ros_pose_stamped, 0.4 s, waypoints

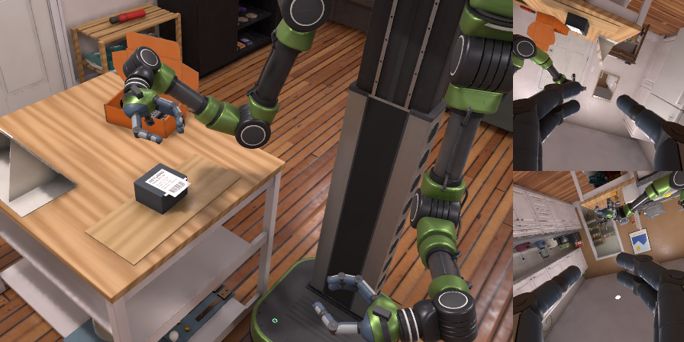R 458 -312 396, 18 97 -16, -95 22 24, 40, tips 0 -29 145, 12 28 147, -12 28 147. L 502 173 251, 1 -99 -17, 97 5 -24, 40, tips 0 29 145, 12 -28 146, -12 -28 146. Base. Camera 1098 394 1051, -64 -45 -63, -61 79 6
right_pose: {position: {x: 0.4584, y: -0.3118, z: 0.3960}, orientation: {x: -0.411, y: 0.643, z: 0.470, w: 0.444}}
right_gripper: {position: 0.0400}
right_thumb: {thumb_x: 0.0000, thumb_y: -0.0290, thumb_z: 0.1453}
right_index: {index_x: 0.0115, index_y: 0.0282, index_z: 0.1469}
right_middle: {middle_x: -0.0115, middle_y: 0.0280, middle_z: 0.1470}
left_pose: {position: {x: 0.5022, y: 0.1726, z: 0.2512}, orientation: {x: 0.465, y: 0.607, z: -0.506, w: 0.398}}
left_gripper: {position: 0.0402}
left_thumb: {thumb_x: 0.0000, thumb_y: 0.0293, thumb_z: 0.1450}
left_index: {index_x: 0.0115, index_y: -0.0278, index_z: 0.1465}
left_middle: {middle_x: -0.0115, middle_y: -0.0282, middle_z: 0.1463}
base: {forward: 0.0000, left: 0.0000, turn_left: 0.000}

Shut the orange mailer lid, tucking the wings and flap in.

right_pose: {position: {x: 0.4596, y: -0.3125, z: 0.3953}, orientation: {x: -0.411, y: 0.643, z: 0.470, w: 0.444}}
right_gripper: {position: 0.0396}
right_thumb: {thumb_x: 0.0000, thumb_y: -0.0287, thumb_z: 0.1454}
right_index: {index_x: 0.0115, index_y: 0.0281, index_z: 0.1470}
left_pose: {position: {x: 0.5033, y: 0.1719, z: 0.2507}, orientation: {x: 0.465, y: 0.607, z: -0.507, w: 0.398}}
left_gripper: {position: 0.0396}
left_thumb: {thumb_x: 0.0000, thumb_y: 0.0286, thumb_z: 0.1451}
left_index: {index_x: 0.0115, index_y: -0.0282, index_z: 0.1465}
left_middle: {middle_x: -0.0115, middle_y: -0.0279, middle_z: 0.1463}
base: {forward: -0.0319, left: 0.0055, turn_left: -0.002}
